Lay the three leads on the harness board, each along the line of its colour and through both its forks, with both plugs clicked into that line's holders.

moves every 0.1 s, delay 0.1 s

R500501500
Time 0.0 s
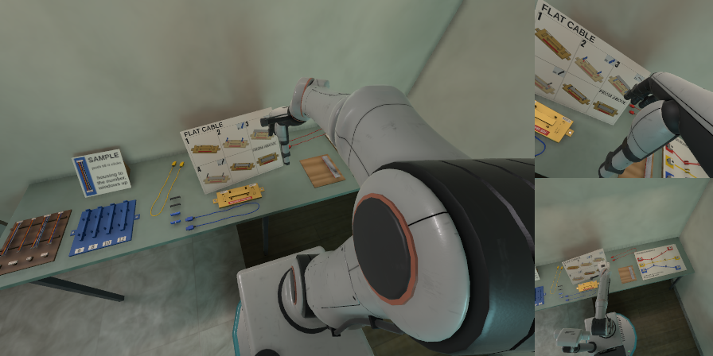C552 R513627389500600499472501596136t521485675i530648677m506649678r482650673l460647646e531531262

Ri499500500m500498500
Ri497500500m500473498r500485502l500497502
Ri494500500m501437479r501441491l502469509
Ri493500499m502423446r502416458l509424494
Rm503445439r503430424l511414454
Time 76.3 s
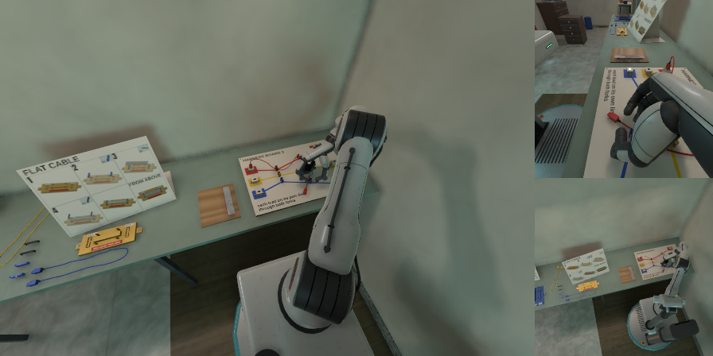C552 R549684385497583445400499505016t524540655i524594657m509562605r486557594l469555585e555574344

R489518486501505499500
R496513495
R500507500
R500503500500500501500i500499500
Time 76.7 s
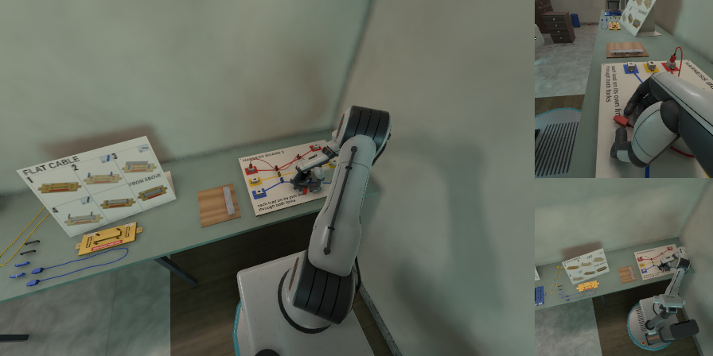C552 R545691380494584446401500511016t524541655i524593656m509562605r486557594l469555585e555573343

hold
hold
Rt499502500i500497500
Rt499504500i500495500
Rt500504500
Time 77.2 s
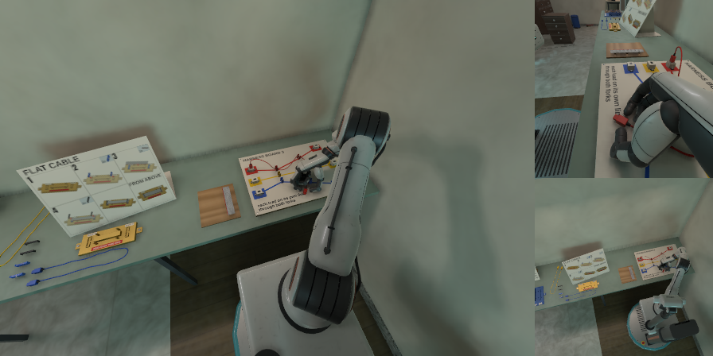C552 R545691380494584446401500511014t525541654i525592656m509562605r486557594l469555585e555573343

Ri501495500
Rt499503500i500495500
hold
Rt499503500i500496500
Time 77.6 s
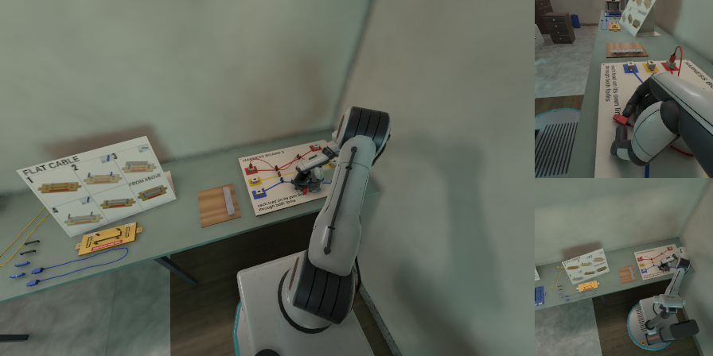C552 R545691380494584446401500511008t525544654i525587656m509562605r486557594l469555585e555573343

Rt499503500i500495500
Rt499503500
Rt499504500i500495500
Rt500504499i501496498m500500499r500500499l501501499
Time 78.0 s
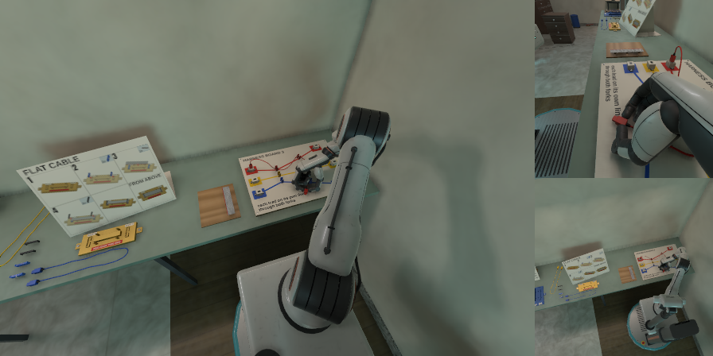C552 R545691380494584446401500511004t525547654i525582657m509562605r486557594l469555585e555573343

Rt501513494i503487493m500500496r500500496l501501497
Rt502522489i504479487m500500495l501501496
Rt502524488i504478486m500500495r500500496l501501496
Rt503525488i504476485m500500495r500500496l501501496
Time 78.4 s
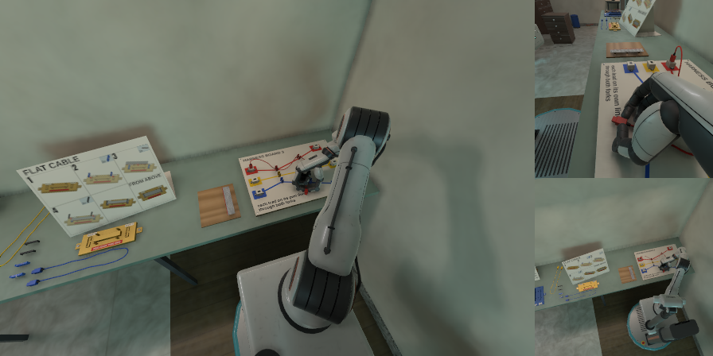C552 R545691380494584446401500511001t525549653i527581656m509562602r486557591l470556582e555573343

Rm500500496r500500496
Rm500500496r500501496l500501497
Rm500500496r500501496l500501497
Rm500500496r500501496l500501497
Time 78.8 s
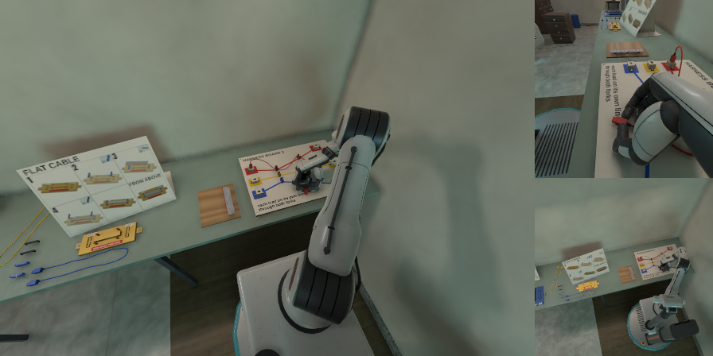C552 R545691380494584446401500511001t524549654i526581657m509562595r486558586l470558577e555573343

Rm500500496r500501496l500501497
hold
R501501499m500501497r500501496l500501497
R501497499501501500500
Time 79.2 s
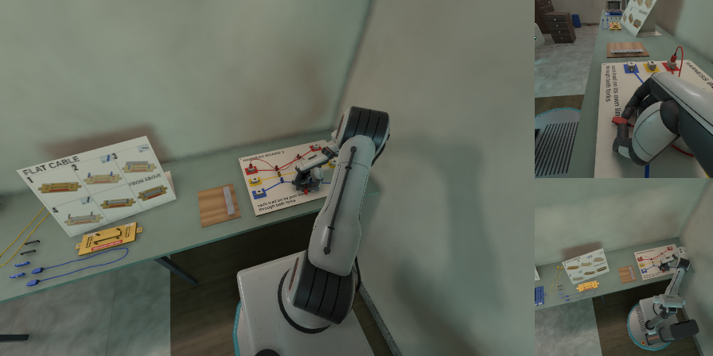C552 R545691380494584446401500511001t524549654i526581657m509562591r486560583l469559574e555573343

R500491500502501500500m500502498r499501497
R500484503504500501500t504523488i505477485
R500479507508499503500t503519491i504481489m500502498r499502498l500501499
R500475515516499506500t503515494i503485492m500501497r500501497l500501498
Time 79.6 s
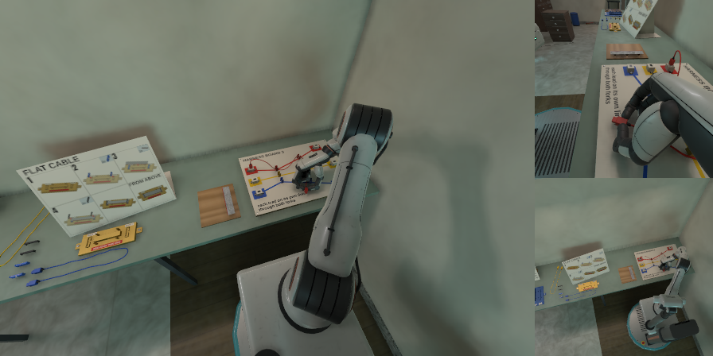C552 R545687381494586449401500511002t524549654i526581657m509564589r486561580l469559572e554569341

R502474523524498509500t503512495i503487493m500501498r500502498
R510479527526498510500t503515493i503485491m500500501r500501499l500499500
R517485528526500509500t503518492i503482490r500500501
R523491527526502507500t503520491i503480488m500499502l501499502
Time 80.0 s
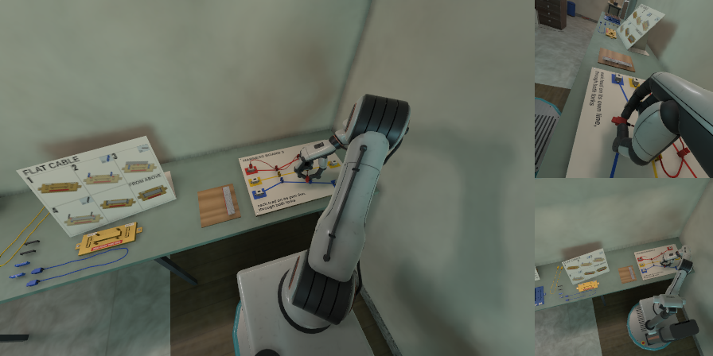C552 R546677392485596478401486505002t525549654i526581657m509565587r486562578l468560570e556560334

R526494526526502505500t504523489i505478486
R527496525525502504500t504525487i505476484
R527495526525502502500
R526496526524502500500
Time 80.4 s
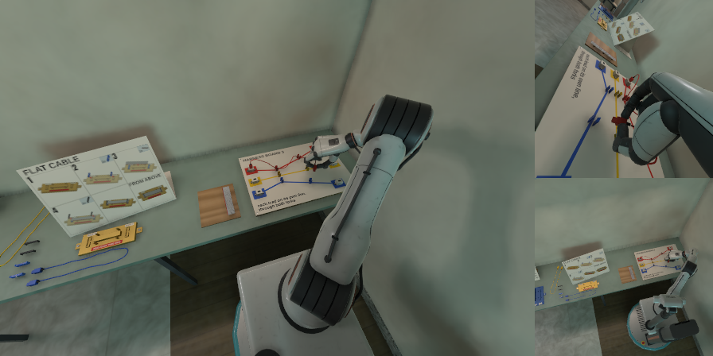C552 R556674406476596517403476500002t525549654i526581657m509564588r486562579l469559572e562559329

R525496527525501498500
R521497528525500496500t504522489i504478486
R517498531524500495500t505525487i505476484
R510499534523499494500
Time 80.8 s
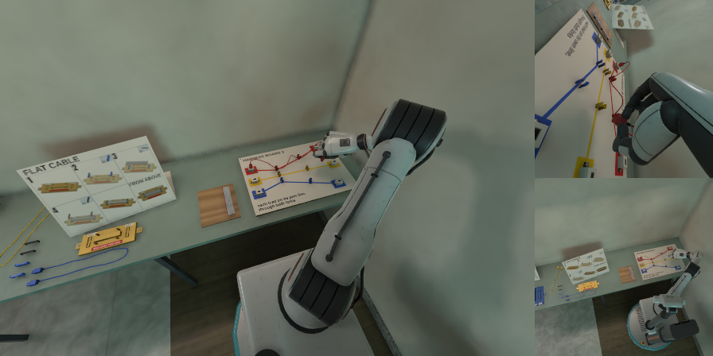C552 R568671422479581555402480492002t525550654i527581657m509564588r486562579l469559572e568561327

R504500536523498493500
R500500537521498493500
R498501537519497493500
R497501538514497494500
